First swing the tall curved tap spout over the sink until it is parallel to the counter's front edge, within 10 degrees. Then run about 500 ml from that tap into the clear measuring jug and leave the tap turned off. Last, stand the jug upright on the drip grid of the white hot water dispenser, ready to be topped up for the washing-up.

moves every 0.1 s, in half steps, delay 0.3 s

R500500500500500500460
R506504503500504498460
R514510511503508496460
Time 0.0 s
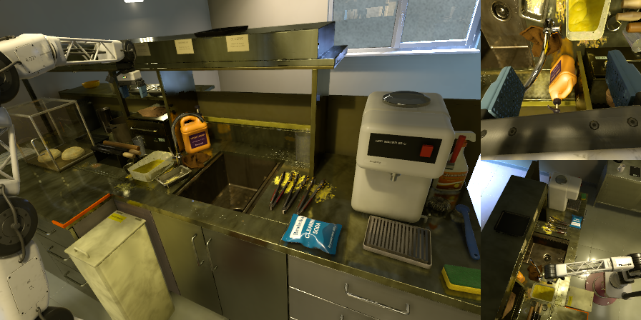C529 R369573555500600500405500531094e349514400

R532520522507516495500
R552530534512528490466
R569542546515538487500
R581548554517544485500
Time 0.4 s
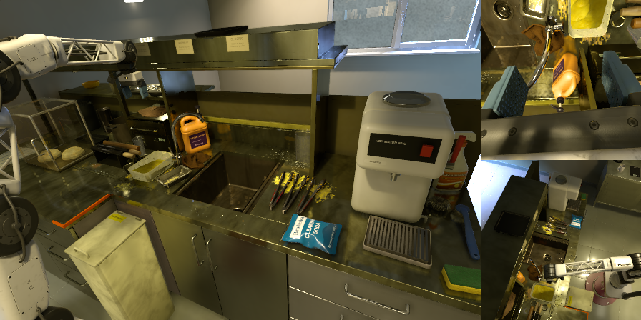C529 R371574557502600501406501535078e349514401

R588552560518546483500
R588552560520548481500
R588556560520548481500
R589552558519548483500
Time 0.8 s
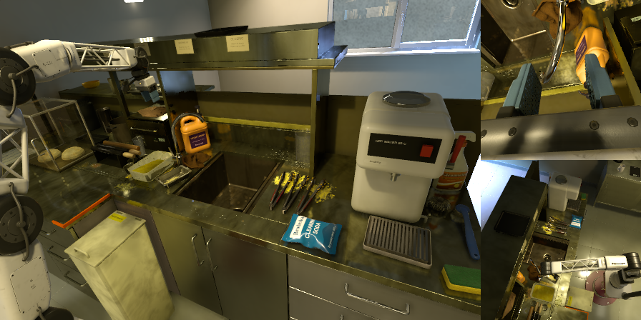C529 R387583567513599510420504560051e353517407

R584554553517544485500
R577556545515536487500
R564560539510526488500
R550564528505516493500
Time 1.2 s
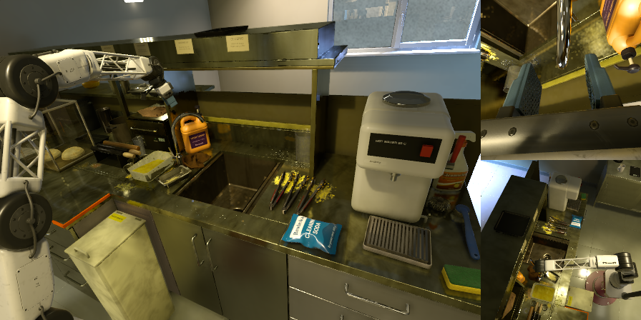C529 R406594579530594515447503585051e358523419

R537562519503508496500
R528552512502502498460
R519542508500500498460
R511530504500500500460
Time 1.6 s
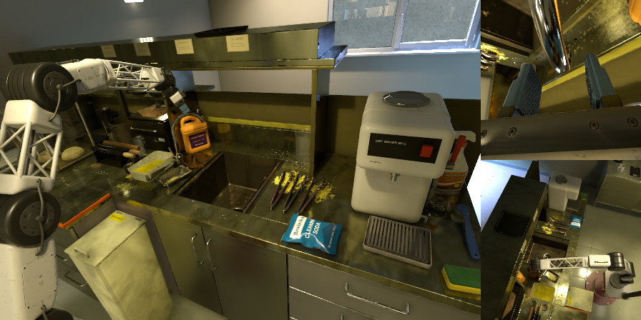C529 R418607586538591515462501592051e362529429

R506516503
hold
R500500500500500500460
hold
